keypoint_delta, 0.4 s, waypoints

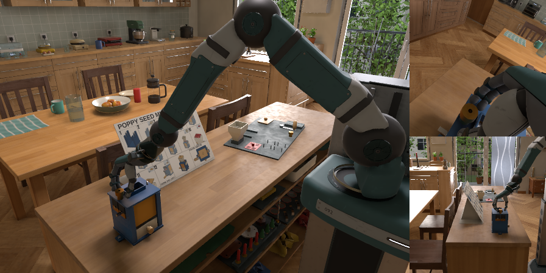R -244 501 711, -20 95 -23, -76 0 65, 40, tips 15 18 124, 24 73 126, 7 73 125. Base. Camera 1474, 0 42 91, 100 -1 0

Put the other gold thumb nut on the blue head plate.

R500489500496500503503500497t500502500i500499500m500500499 B500500500
